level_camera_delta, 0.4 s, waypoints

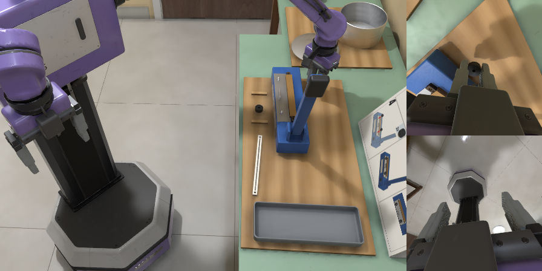R -280 586 449, 0 100 0, -74 0 -67, 94. L 321 894 929, -1 100 0, 61 0 -79, 23. Base. Camera 957, -2 78 63, 100 3 0

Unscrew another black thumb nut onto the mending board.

R500500500 L503534499500519499477 B500500500
